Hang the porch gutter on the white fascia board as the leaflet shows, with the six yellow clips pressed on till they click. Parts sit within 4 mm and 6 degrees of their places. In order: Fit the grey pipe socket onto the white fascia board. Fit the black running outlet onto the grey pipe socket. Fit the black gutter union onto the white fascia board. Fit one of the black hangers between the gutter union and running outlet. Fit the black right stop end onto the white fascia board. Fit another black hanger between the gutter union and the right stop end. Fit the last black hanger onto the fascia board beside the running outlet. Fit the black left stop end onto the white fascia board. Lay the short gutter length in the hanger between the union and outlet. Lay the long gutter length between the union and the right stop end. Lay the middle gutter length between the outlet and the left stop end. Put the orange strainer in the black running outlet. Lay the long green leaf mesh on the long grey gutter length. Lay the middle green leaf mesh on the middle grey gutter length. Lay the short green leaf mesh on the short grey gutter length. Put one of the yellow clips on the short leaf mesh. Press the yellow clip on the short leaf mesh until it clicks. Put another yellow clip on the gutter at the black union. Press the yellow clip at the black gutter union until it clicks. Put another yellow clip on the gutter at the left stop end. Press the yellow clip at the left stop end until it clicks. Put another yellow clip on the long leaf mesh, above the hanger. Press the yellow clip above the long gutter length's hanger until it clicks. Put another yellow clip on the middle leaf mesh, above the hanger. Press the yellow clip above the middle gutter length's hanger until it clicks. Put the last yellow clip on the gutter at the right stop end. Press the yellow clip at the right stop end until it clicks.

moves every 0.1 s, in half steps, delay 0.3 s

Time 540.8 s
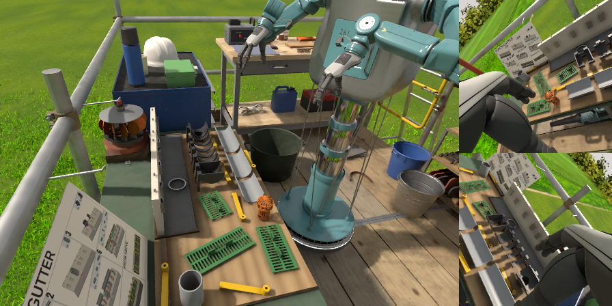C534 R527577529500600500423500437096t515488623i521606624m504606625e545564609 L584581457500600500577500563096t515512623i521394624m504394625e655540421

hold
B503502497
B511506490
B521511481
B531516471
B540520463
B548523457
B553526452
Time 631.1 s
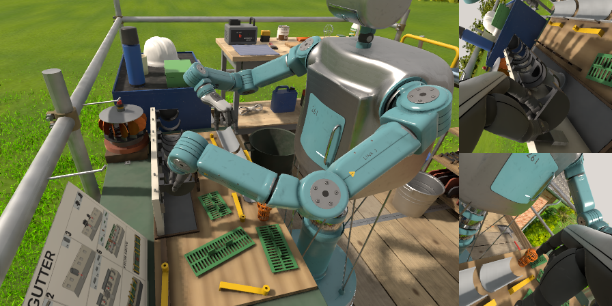C534 R502618464518597482568475431063t515493624i515600625m506544574e522599534 L468626394472596498522504403000t515459624i523445625m506446625e550591351

L500512500
L502512499
L502512499
L500512500
L500512500
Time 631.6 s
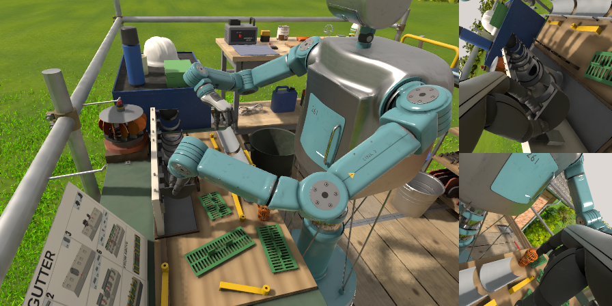C534 R502618464518597482568475431063t515493624i515600625m506544574e522599534 L468629394472596498522504403000t515459624i523445625m506446625e550592352

L500510500
L500510500
L500512500
L500512500
L500510500
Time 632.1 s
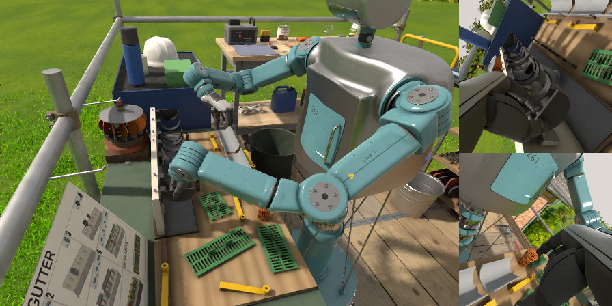C534 R502618464518597482568475431063t515493624i515600625m506544574e522599534 L468632394472596498522504403000t515459624i523445625m506446625e551593352

hold
hold
R500474500502488499500e480478492 L500498500t501487496i499506498m500506498
R501446497504476498500e462452485 Lt500495498i500502499m500502499
R507424488504468498500e451432477 L500498500t500501500i500499500m500499500
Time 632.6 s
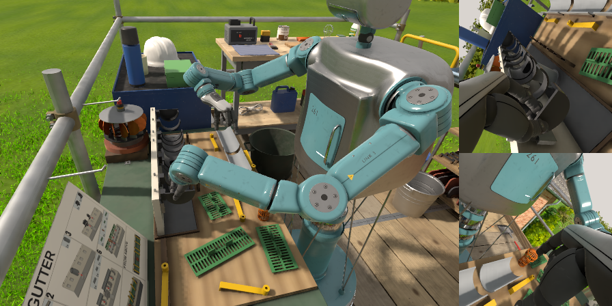C534 R502618464518597482568475431063t515493624i515600625m506544574e522599534 L468634394472596498522504403000t515459624i523445625m506446625e551594353

R517424481506464499500e450426470 L500496500
R533456467506462499500e460442462 Lt500501500i500498500m500498500
R547500455506462499500e472466456 L500494500t500502500i500498500m500498500
R549540454506462499500e480488450 L500478500t500506500i500495500m500495500
R545564459506464499500e486502447 L505462496499500498500t500507500i500495500m500495500
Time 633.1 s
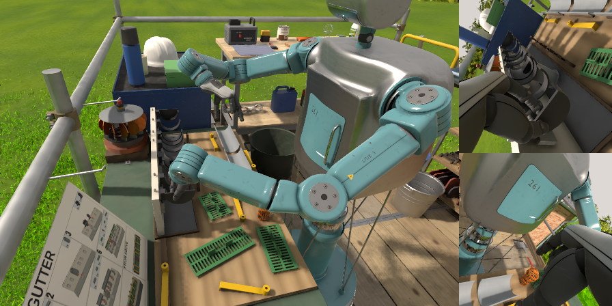C534 R505603462522597491583477449063t515493624i515600625m506544574e513586529 L468633394472596498522504403003t515461624i524444626m506444625e551594353

R536576463506464499500e490510443 L523462483500490491500i500496500m500496500
R533580467507462501500e493510439 L543474469504480485500
R530584470505462502500e495510438 L555510458505476482500i500499500m500499500
R527584474505462502500e497508437 L560544454505476482500
R523586478506462504500e500510434 L561564456507476481500e557528457
